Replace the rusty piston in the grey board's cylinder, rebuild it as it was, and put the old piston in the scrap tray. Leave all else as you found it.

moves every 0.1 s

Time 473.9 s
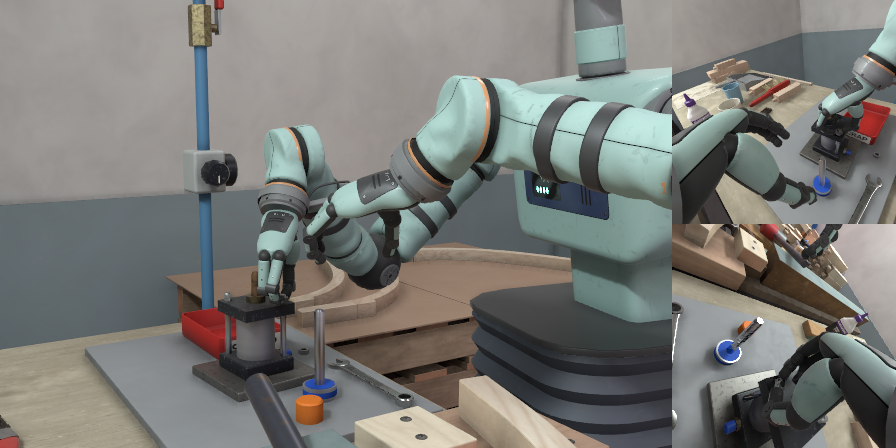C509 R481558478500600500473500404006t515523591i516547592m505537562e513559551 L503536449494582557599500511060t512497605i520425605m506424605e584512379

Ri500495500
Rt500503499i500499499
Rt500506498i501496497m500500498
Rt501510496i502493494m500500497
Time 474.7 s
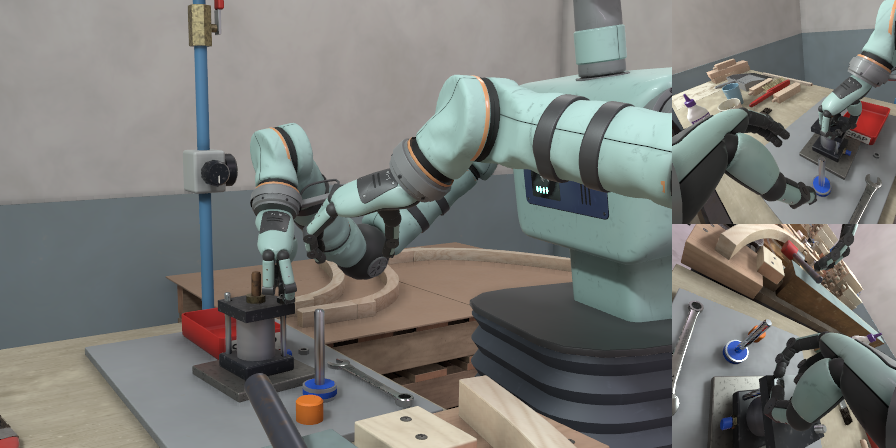C509 R481558478500600500496500400003t514525591i522545591m505537557e509556553 L503536450494582557599500511060t512497605i520425605m506424605e584512379

R501499500499464500500m500500497
R501499500500465500500
R501499500500470500500t501507497i495494496
R500499500500482500500t501503499i497497498m500500501
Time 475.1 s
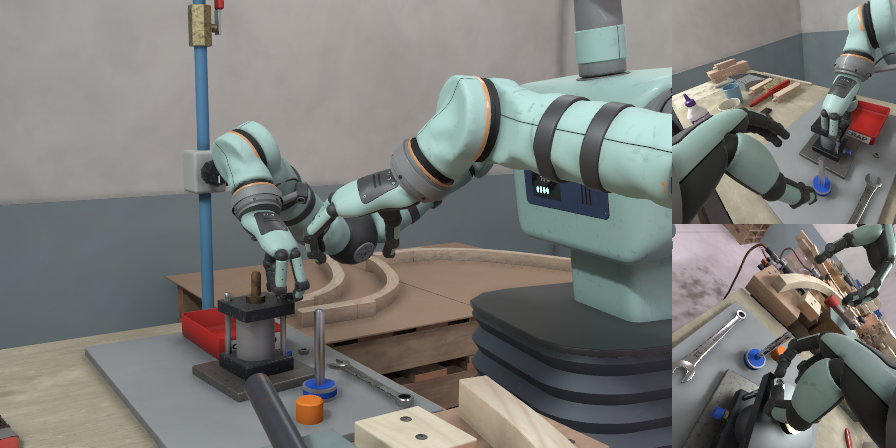C509 R481558478500600500542500409003t515525591i519546592m505537555e504549551 L503536450494582557599500511060t512497605i520425605m506424605e584512379

R500499500500493500500t500499500i501500500
Ri504500500e502501495
Rt499498500i503501500
Rt499497500i502502500
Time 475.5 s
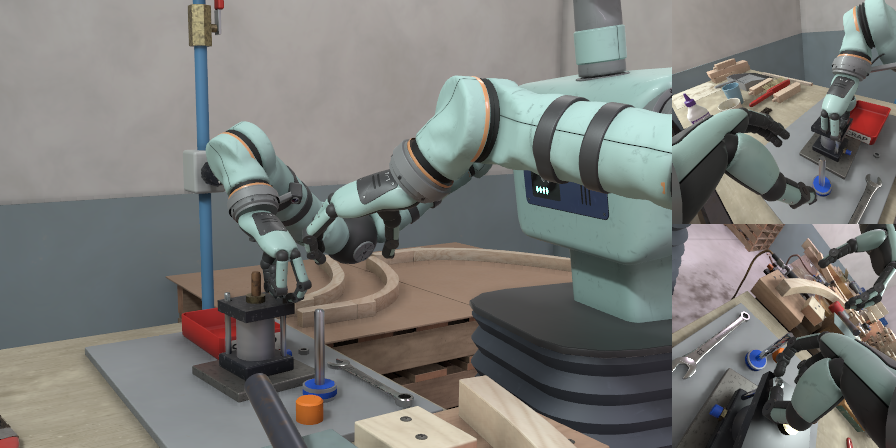C509 R481558478500600500545500411005t515524591i522546592m505537556e504548550 L503536449494582557599500511060t512497605i520425605m506424605e584512379

Rt499495500i501508500m500500502
Rt499495500i497509500m500500504
Rt500499500i494507500m500500504
Rt500502500i494504500m500500504
